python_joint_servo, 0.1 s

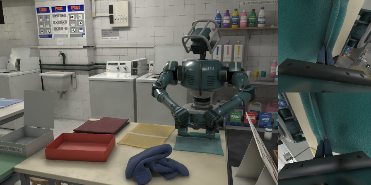R joints 78 5 -98 46 114 -106 -48, 449 -57 847, -64 1 -76, 76 0 -64, 4. L joints 79 11 -100 52 115 -104 -47, 445 87 845, -64 0 -77, -77 -1 64, 4. Torso joints 371. Base. Camera 1801 116 1397, -93 -31 -22, -31 95 -2
right.servo_j([1.367, 0.091, -1.702, 0.802, 1.997, -1.846, -0.831])
right.gripper.move(0.004)
left.servo_j([1.384, 0.190, -1.737, 0.916, 2.013, -1.820, -0.818])
left.gripper.move(0.004)
torso.move(0.371)
base.move(0.000, 0.000, 0.000)

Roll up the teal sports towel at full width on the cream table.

right.servo_j([1.368, 0.091, -1.701, 0.794, 1.997, -1.848, -0.834])
right.gripper.move(0.019)
left.servo_j([1.383, 0.184, -1.736, 0.900, 2.014, -1.828, -0.826])
left.gripper.move(0.014)
